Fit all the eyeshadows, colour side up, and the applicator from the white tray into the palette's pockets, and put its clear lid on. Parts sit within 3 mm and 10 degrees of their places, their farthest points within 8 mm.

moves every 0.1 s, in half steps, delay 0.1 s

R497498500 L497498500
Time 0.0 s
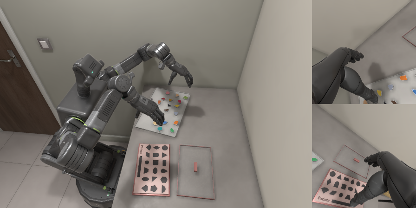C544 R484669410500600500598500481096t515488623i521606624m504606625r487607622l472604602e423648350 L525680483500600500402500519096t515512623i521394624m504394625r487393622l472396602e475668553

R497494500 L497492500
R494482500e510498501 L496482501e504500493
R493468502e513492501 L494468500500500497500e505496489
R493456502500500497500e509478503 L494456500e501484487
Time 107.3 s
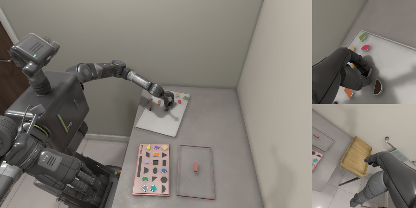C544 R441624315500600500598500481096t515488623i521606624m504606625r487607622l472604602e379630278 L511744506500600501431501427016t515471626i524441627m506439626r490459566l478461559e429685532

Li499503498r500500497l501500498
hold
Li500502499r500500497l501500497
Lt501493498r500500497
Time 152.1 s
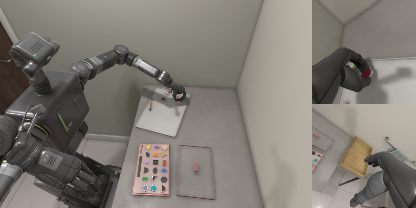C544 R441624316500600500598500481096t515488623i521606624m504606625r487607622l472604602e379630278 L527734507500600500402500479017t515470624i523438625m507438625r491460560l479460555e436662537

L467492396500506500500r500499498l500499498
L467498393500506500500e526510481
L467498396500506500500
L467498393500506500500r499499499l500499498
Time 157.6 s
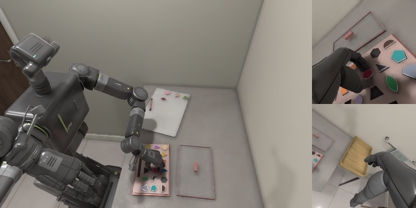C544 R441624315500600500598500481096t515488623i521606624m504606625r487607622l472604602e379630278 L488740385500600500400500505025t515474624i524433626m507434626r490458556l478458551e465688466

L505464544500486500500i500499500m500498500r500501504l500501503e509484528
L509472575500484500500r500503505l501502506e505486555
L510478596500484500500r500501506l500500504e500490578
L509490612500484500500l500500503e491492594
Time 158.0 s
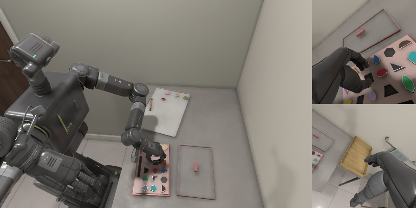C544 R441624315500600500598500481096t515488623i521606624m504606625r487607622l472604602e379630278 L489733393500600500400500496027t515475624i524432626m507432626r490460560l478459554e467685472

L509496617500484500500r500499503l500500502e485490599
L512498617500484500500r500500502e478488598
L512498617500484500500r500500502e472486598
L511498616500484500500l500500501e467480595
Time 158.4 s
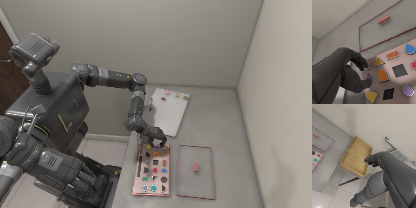C544 R441624315500600500598500481096t515488623i521606624m504606625r487607622l472604602e379630278 L491732416500600500401500485028t515475624i524432626m507432626r490460565l478460558e464684492

L511500619501484501500e461476596
L512498617501484501500l500501501e457474591
L514498619500484500500l501501501e452468590
L512500617500484500500e448464586
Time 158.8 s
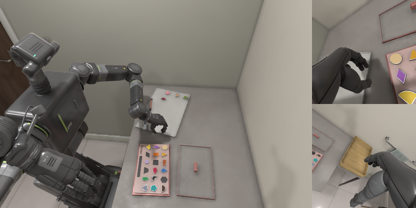C544 R441624315500600500598500481096t515488623i521606624m504606625r487607622l472604602e379630278 L494732443500600500404500472028t515475624i524432626m507432626r490460566l478460559e456679512

L512500617500484500500
L512500617500484500500
L512498617500484500500
L511498619500484500500
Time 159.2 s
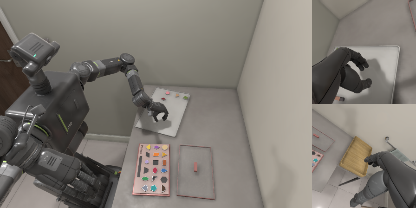C544 R441624315500600500598500481096t515488623i521606624m504606625r487607622l472604602e379630278 L497732467500600500408500462028t515475624i524432626m507432626r490460566l479461560e444672528

L512498617500486500500
L512500617503486500500
L514500616501484499500
L512500614500484500500
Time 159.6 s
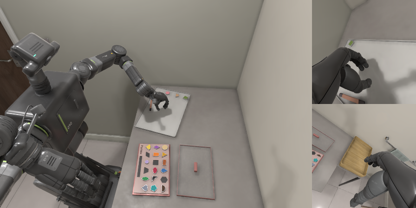C544 R441624316500600500598500481096t515488623i521606624m504606625r487607622l472604602e379630278 L499732491500600500412500452028t515475624i524432626m507432626r490460566l479461560e432663539

L512502614500484500500
L511506607500484500500
L510514596500484500500
L510524573500484500500
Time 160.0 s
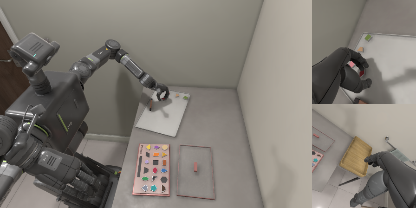C544 R441624316500600500598500481096t515488623i521606624m504606625r487607622l472604602e379630278 L501733514500600500418500442028t515475624i524432626m507432626r490460566l479461560e423656544

L507532551500484500500
L502530524501488501500
L502520507503490500500
L501510499
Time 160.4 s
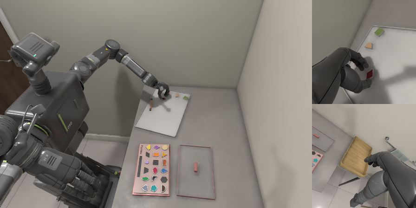C544 R441624316500600500598500481096t515488623i521606624m504606625r487607622l472604602e379630278 L502739523500600500424499435028t515475624i524432626m507432626r490460566l479461560e422657545

hold
hold
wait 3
L501500496
hold
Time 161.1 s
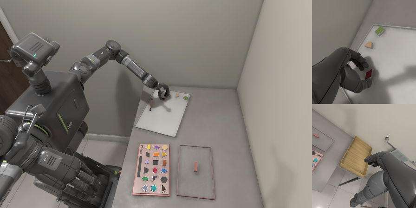C544 R441624316500600500598500481096t515488623i521606624m504606625r487607622l472604602e379630278 L502740523500600501426500433028t515475624i524432626m507432626r490460566l479461560e423658544

hold
hold
L503506500500502500500
L503512500500504500500
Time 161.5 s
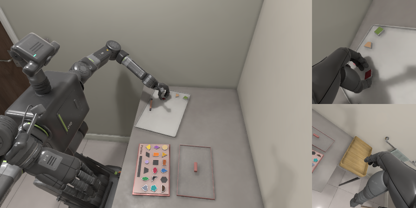C544 R441624316500600500598500481096t515488623i521606624m504606625r487607622l472604602e379630278 L502740523500600501425500433028t515475624i524432626m507432626r490460566l479461560e423658544

L503516500
L501514501t500497500i500503500m500503500
L500508500t500495500i500506500m500506500
L500504500t500495500e503494500
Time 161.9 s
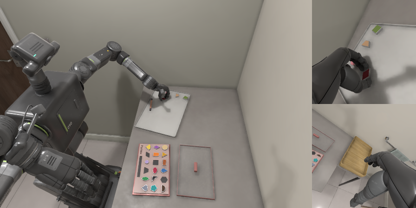C544 R441624316500600500598500481096t515488623i521606624m504606625r487607622l472604602e379630278 L503743523500600501424500435027t515474624i524432626m507432626r490460566l479461560e424659544

Lt500495500i500506500m500506500
Lt500495500i500506500m500506500
Lt500499500i500502500m500501500
Lt501494498i499502498m499502498r500500499l500500499
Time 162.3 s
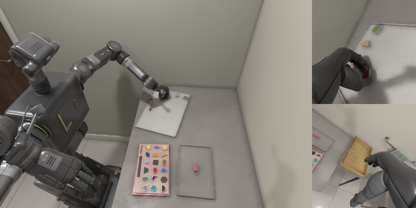C544 R441624316500600500598500481096t515488623i521606624m504606625r487607622l472604602e379630278 L502744523500600501424500435017t515471625i524439626m507438626r490460566l479461560e424658543

Lt501489497i499504498m499504497r500500497l500500497
L500496500
L500486500r500500497
L501472496500502500500m500504499r500500497l501499498
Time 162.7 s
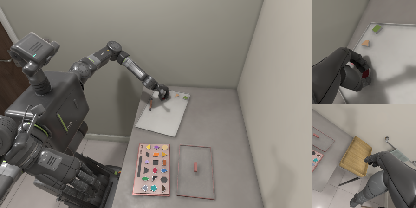C544 R441624316500600500598500481096t515488623i521606624m504606625r487607622l472604602e379630278 L502743523500600501424500435016t515470625i524439625m506439625r490460564l479461557e424658543

L498456487500506500500i499505499l501499498
L495452465500512500500r500500497l501499498
L486458437500516500500r500500497l500500498
L483470411500518500500
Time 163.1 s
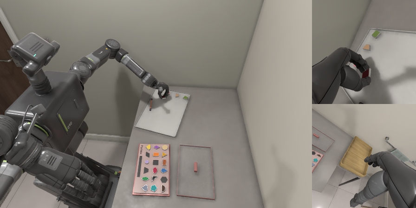C544 R441624316500600500598500481096t515488623i521606624m504606625r487607622l472604602e379630278 L501735518500600501421500439016t515470625i524439626m506438626r491460561l479460555e422656545

L480482397500518500500r500499497l500500498
L479492389499520501500
L478498387499520501500
L477500389500520500500t501491497r499499499l500499499
